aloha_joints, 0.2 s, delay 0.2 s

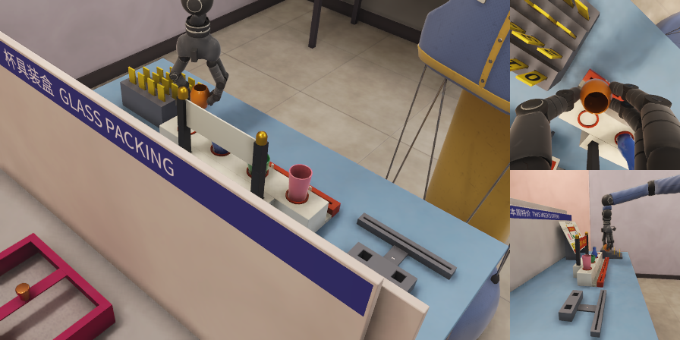R joints 107 55 -118 106 -74 6 3, 719 -404 130, -2 0 -100, -72 69 1, 44, tips 0 -34 177, 15 32 178, -15 33 178. Torso joints 694. Base. Camera 1329 681 942, -45 -61 -65, -83 56 6
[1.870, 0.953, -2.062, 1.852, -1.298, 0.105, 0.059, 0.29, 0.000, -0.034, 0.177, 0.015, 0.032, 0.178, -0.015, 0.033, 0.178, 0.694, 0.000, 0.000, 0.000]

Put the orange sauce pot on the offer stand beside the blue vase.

[1.894, 0.854, -2.092, 1.778, -1.263, 0.153, 0.378, 0.19, 0.000, -0.025, 0.175, 0.015, 0.026, 0.177, -0.015, 0.026, 0.177, 0.694, 0.000, 0.000, 0.000]
